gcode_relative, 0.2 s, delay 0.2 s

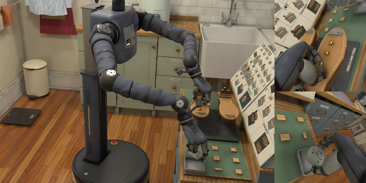R 662 -475 84, 0 0 -100, 89 -46 0, 54, tips 14 11 124, 23 80 126, 6 80 125, -10 43 56, -22 42 51. L 586 -129 135, 0 0 -100, -92 38 0, 4, tips 17 -32 106, 19 -58 108, 6 -44 74, -10 -40 66, -22 -39 59. Base. Camera 877 -1618 923, -36 82 -44, 91 41 3

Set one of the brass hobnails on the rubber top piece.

T1 G91 G1 X0.0 Y0.0 Z0.0 A0.0 B0.0 C0.0 S39.9
T2 G91 G1 X0.0 Y0.0 Z0.0 A0.0 B0.0 C0.0 S0.0
T2 M100 (thumb) 0.4 -1.4 -1.2
T2 M100 (index) 0.3 2.9 -2.0
T2 M100 (middle) 0.0 0.1 -2.0
T2 M100 (ring) 0.0 0.0 -1.5
T2 M100 (little) 0.8 -0.1 -2.0
